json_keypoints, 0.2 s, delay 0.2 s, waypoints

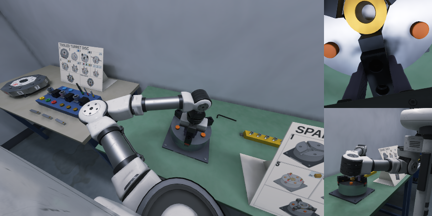R 579 6 135, 1 0 -100, 1 -100 0, 33. Base. Camera 247 29 613, 67 25 -70, 35 -94 0
{"arm": {"points": [578.1, 5.6, 255.4, 578.7, 31.9, 135.4, 579.2, -20.9, 135.5]}, "base": [0.0, 0.0, 0.000]}

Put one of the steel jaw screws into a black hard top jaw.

{"arm": {"points": [577.9, 4.9, 261.4, 578.9, 39.0, 141.6, 579.0, -28.0, 141.3]}, "base": [0.4, -0.4, 0.000]}
